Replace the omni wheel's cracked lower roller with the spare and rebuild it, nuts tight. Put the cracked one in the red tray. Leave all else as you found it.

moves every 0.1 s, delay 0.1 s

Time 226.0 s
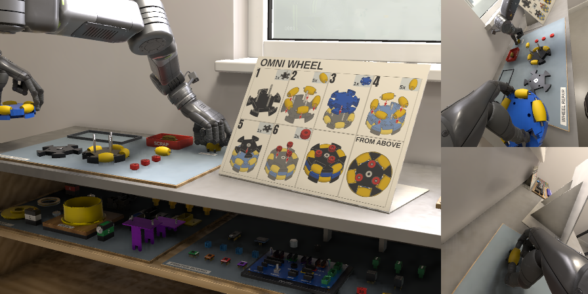C513 R494588625511598514589497454019t517523606i517570607m506543574r491540566l479539559e460508559 L362561637500600500402500480087t516504624i524403625m506403625r490457556l478458551e263524615

Rt501511497i502489497m500500497r500500497 Li498513501m501512500
Rm500500497r499500497l501500498
Rm500500497l501501498
Rm500500497r500500497l500501498
hold
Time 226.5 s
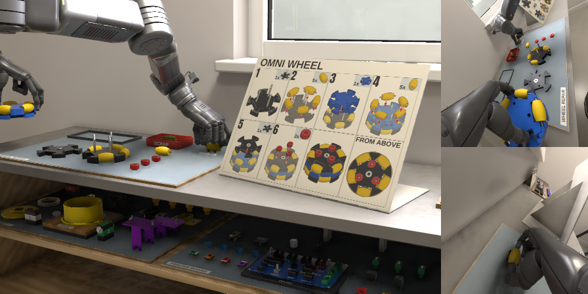C513 R494588625511598514589497454018t517523606i518570607m506544569r490540561l479540555e460508559 L362561637500600500402500480087t516504624i523403625m507403625r490457556l478458551e263524615

R500499499m500500497r500501497l500500498
R500497499
R500496499m500500497r500501498l500501498
R500492499
R500488499
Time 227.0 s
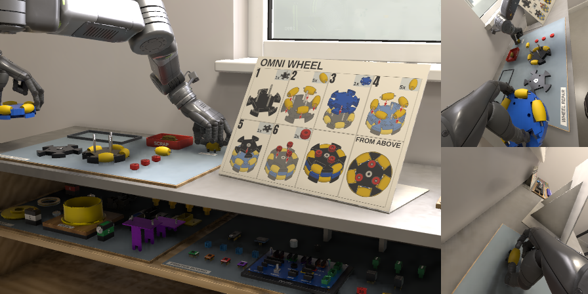C513 R494588625511598514589497454018t517523607i518570607m506544565r490541557l478541552e460507559 L362561637500600500402500480087t516504624i523403625m507403625r490457556l478458551e263524615

R500484499t501511496m500501499r499501499l500501499
R501480498
R501479499
R500484499
R500491499
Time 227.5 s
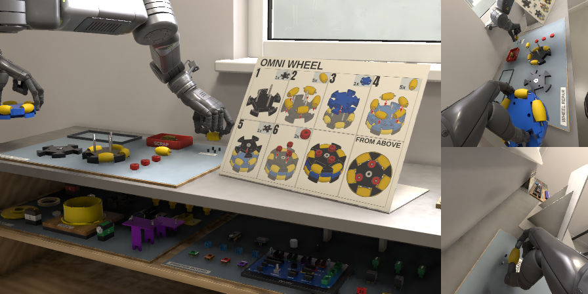C513 R494580625511598514589497454019t517523607i517570608m506545563r490542556l478542551e463502557 L362561637500600500402500480087t516504624i523403625m507403625r490457556l478458551e263523615

R500495498
hold
R500498499
hold
hold
hold
